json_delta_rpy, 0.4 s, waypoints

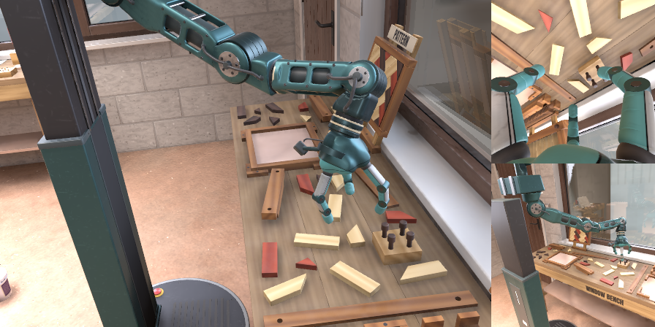R 517 -361 963, 17 -2 -99, 91 39 15, 92, tips 0 -59 153, 45 26 153, -45 26 153. Base. Camera 321 -1093 1479, -1 88 -48, 99 -4 -10

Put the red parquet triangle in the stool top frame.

{"arm": {"position": {"x": -16.8, "y": 2.0, "z": -14.0}, "rotation": {"roll": -1.2, "pitch": 1.9, "yaw": 8.3}, "grip": 0.40, "thumb": {"thumb_x": 0.0, "thumb_y": 14.0, "thumb_z": -0.5}, "index": {"index_x": -17.6, "index_y": -9.8, "index_z": -16.5}, "middle": {"middle_x": 17.6, "middle_y": -9.8, "middle_z": -16.5}}}
